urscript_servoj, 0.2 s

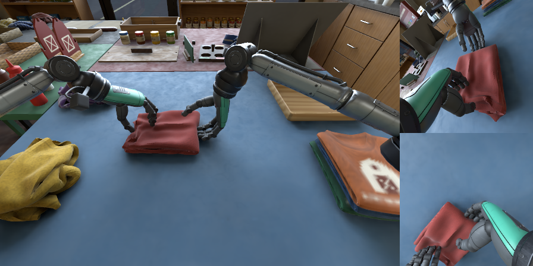R joints 94 29 -75 86 90 -82 146, 579 17 47, 2 83 -55, -1 -55 -83, 62, tips 15 9 124, 21 84 125, 4 87 126, -13 85 121, -28 87 109. L joints 79 55 -59 96 95 -65 -30, 578 175 35, 2 -5 -100, -46 89 -5, 45, tips 15 -17 125, 21 -77 126, 4 -77 125, -12 -78 122, -27 -79 109. Torso joints 141. Base. Head 0 30. Camera 204 -1 378, 70 0 -71, 0 -100 0
servoj([1.6354, 0.5008, -1.3109, 1.4949, 1.5684, -1.4306, 2.5444]) # right
rq_move(91) # right
set_thumb([0.015, 0.009, 0.124]) # right
set_index([0.021, 0.084, 0.125]) # right
set_middle([0.004, 0.087, 0.126]) # right
set_ring([-0.013, 0.085, 0.121]) # right
set_little([-0.028, 0.087, 0.109]) # right
servoj([1.3739, 0.9669, -1.0327, 1.6705, 1.6645, -1.1268, -0.5245]) # left
rq_move(135) # left
set_thumb([0.015, -0.017, 0.125]) # left
set_index([0.021, -0.077, 0.126]) # left
set_middle([0.004, -0.077, 0.125]) # left
set_ring([-0.012, -0.078, 0.122]) # left
set_little([-0.027, -0.079, 0.109]) # left
set_torso([0.141])
set_base([0.000, 0.000, 0.0000])
set_head([-0.0007, 0.5247])

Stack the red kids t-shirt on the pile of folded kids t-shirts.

servoj([1.6219, 0.4713, -1.3117, 1.4781, 1.5604, -1.4041, 2.5524]) # right
rq_move(82) # right
set_middle([0.005, 0.094, 0.126]) # right
servoj([1.3750, 0.9645, -1.0323, 1.6648, 1.6664, -1.1284, -0.5279]) # left
rq_move(136) # left
set_thumb([0.015, -0.016, 0.125]) # left
set_index([0.021, -0.076, 0.125]) # left
set_little([-0.028, -0.080, 0.109]) # left
set_head([-0.0034, 0.5249])
